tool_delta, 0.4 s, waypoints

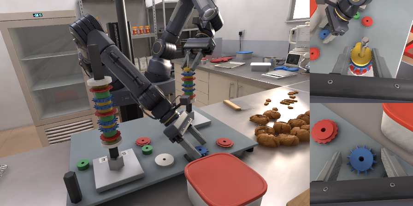R 113 362 504, 64 71 -31, -43 0 -90, 68. L 117 143 718, -53 71 -47, -67 0 75, 35. Base. Camera 1213, -3 36 93, 100 8 0

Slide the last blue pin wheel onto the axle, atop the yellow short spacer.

R499499500500500500462 L497500503500500501513 B500500500
